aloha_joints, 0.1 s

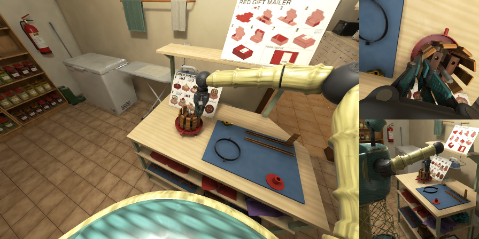R joints 108 13 66 90 108 72 -101, 751 115 177, 0 -1 -100, 15 99 -1, 7. Torso joints 709. Base. Camera 127 27 712, 68 25 -69, 34 -94 0
[1.886, 0.219, 1.153, 1.566, 1.892, 1.252, -1.764, 0.07, 0.709, 0.000, 0.000, 0.000]

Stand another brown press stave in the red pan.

[1.880, 0.217, 1.150, 1.566, 1.887, 1.246, -1.762, 0.00, 0.709, 0.000, 0.000, 0.000]
